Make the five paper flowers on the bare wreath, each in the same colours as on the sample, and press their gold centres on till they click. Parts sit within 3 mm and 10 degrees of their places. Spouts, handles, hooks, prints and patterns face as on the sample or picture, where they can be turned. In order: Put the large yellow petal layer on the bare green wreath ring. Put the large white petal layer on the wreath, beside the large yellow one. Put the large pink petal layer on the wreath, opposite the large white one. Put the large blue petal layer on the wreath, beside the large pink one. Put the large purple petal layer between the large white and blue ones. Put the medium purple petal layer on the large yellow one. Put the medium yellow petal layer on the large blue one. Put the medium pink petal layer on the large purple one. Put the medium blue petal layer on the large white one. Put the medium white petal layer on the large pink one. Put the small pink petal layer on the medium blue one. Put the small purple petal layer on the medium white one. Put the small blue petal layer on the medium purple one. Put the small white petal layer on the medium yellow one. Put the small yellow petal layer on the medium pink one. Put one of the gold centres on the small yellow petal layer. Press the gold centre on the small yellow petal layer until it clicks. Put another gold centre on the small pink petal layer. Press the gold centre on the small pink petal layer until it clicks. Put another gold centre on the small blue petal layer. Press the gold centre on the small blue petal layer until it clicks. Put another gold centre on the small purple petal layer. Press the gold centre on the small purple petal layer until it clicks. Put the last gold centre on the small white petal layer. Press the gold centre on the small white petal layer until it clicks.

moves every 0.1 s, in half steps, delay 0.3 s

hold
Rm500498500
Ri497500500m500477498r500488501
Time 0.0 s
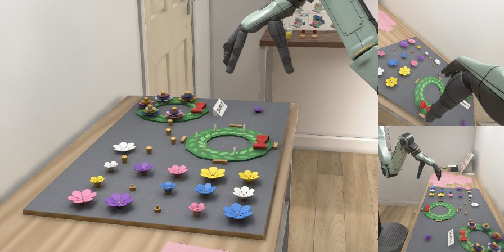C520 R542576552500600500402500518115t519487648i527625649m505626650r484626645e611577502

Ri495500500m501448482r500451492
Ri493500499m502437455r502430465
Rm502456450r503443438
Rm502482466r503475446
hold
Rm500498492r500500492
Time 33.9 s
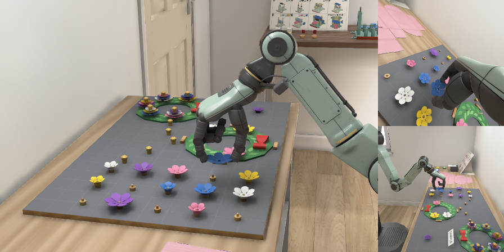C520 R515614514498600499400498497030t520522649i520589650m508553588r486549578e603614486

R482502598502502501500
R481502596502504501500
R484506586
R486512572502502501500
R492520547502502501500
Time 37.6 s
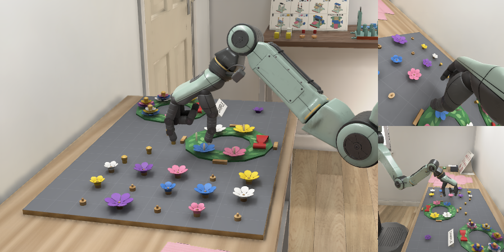C520 R499615542497600500401497513043t520514649i520599650m508553590r486548580e591603500

R442500410500520500500
R441500412502520501500
R443500413502520501500
R443498413499520502500
R444502416499520502500
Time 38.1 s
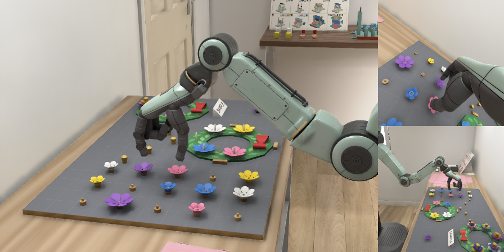C520 R482615518498600500405498532043t520514649i520599650m508553590r486548580e583603486

R449508423500520500500
R459516435500518500500
R473522460502512501500
R488528480502506501500
R496518494499504502500
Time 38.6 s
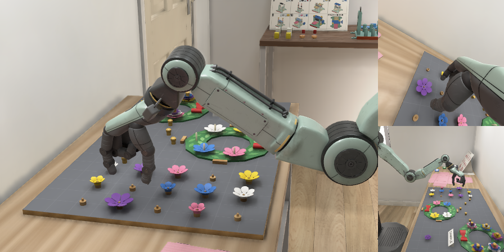C520 R467616494498600501414498550043t520514649i520599650m508553590r486548580e573598473

R500506500
hold
hold
R499512502t500504500i500497500
R498524504t500506500i500495500
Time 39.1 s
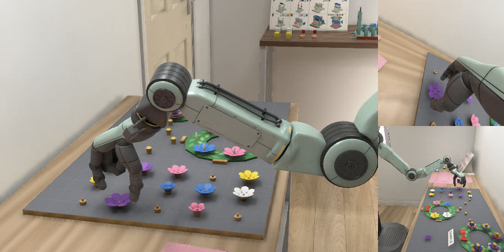C520 R463621488498600502417497556043t520514649i520599650m508553590r486548580e571597469

R501526503
R500518500t500504500i500495500
R500510500t500504500i500495500
Ri500495500
Rt500503500i500495500
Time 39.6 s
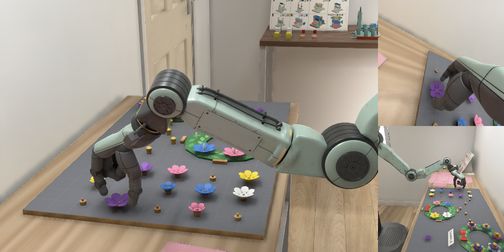C520 R463625489498600501417497556036t520518649i520594650m508553590r486548580e572598469

Rt500499500i500495500
Rt500501500i500499500m500500499
Rt500501500r500500499
Rt500503500i500499500m500500498
Rr500500498
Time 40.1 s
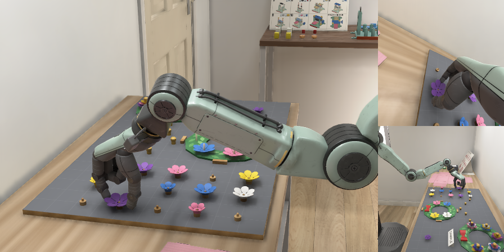C520 R463626489498600501417497556030t519521649i520588650m508553590r486548580e573598469

R502498501
R502492501
R500486500
R499476502
R502464505
R510454521500502500500
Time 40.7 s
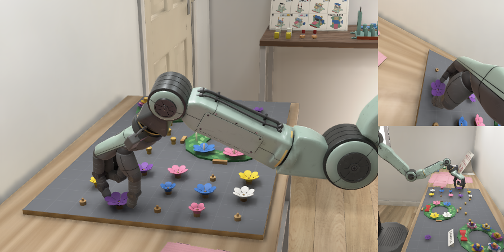C520 R463625489498600501417497556029t519522649i520588650m508553587r486548577e573598469

R519454539
R530470564500504500500
R538488584500508500500
R543500593498508499500
R543502593499506497500
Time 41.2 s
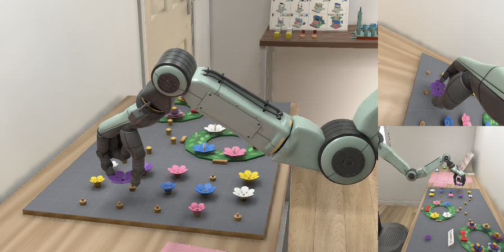C520 R466615495497600502418497557029t519522649i520588650m508553587r487548577e571597471

R544500594501506498500
R543498593502508501500
R544500594500508500500
R544500594501506498500
R543500593501506498500
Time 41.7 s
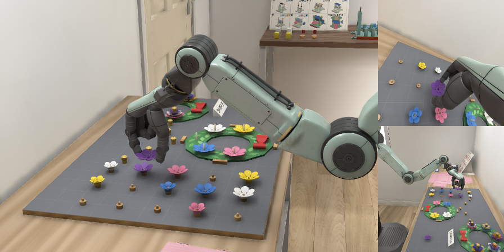C520 R478614521498600501422497563029t519522649i520588650m508553587r486548577e577600482

R543500593500508500500
R543500593500508500500
R543500593502508501500
R543500593502508501500
R544502591501506498500
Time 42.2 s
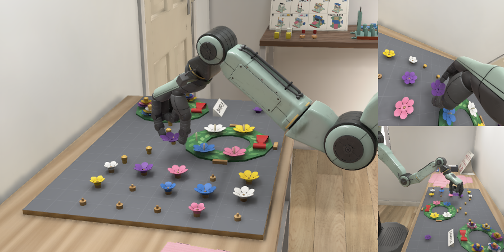C520 R490614547498600501427498568029t519522649i520588650m508553587r487548577e582600493

R538506580501506498500
R531512567502506501500
R520520544502504501500
R512526522500504500500
R503518508
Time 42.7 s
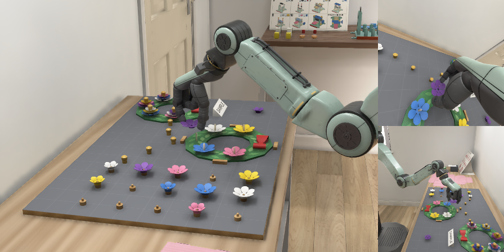C520 R501615571499600502431498572029t519522649i520588650m508553587r487548577e587599505

hold
hold
R501498498
R501500498
R499504497500498500500
R499508497
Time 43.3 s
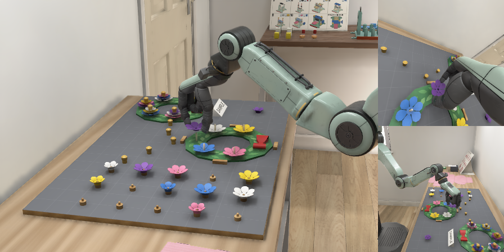C520 R504619576498600502433498574029t519522649i520588650m508553587r486548577e589599507

R499510497
R500512500
R500514500
R500518500
R501520498
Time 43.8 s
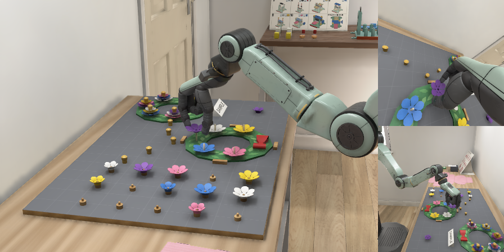C520 R503621576498600502432498573029t519522649i520588650m508553587r487548577e589600506

R501520498
R500512500
hold
hold
R500502500t500501500i500499500
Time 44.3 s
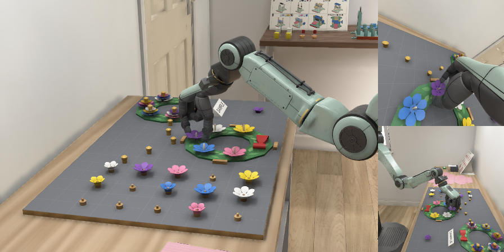C520 R504626575498600502432498573029t519522649i520588650m508553587r486548577e590601505

Rt500501500i500501500
Rt500499500
R500500500
R500488500t500498500i500502500
R498474499t500498500i500502500
R495458493500502500500t500495500i500506500m500500501r500500501
R488450480500504500500t500497500
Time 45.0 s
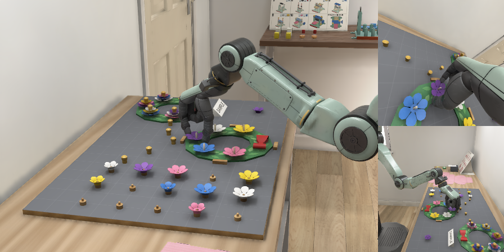C520 R504626575498600502432498573030t519521649i520589650m508552587r486548577e591601505

R472462454500508500500t500499500m500500502r500500502
R455480430500512500500
R446492417501514498500i500499500
R444496416501514498500
R443500413500514500500
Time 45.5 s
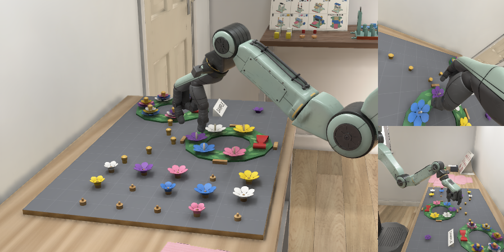C520 R499616568498600502436497577037t519518649i520595650m508552589r486548579e586599504

R445502414500514500500
R445502414500514500500
R446500417500516500500
R451506424500514500500
R460514437502512501500
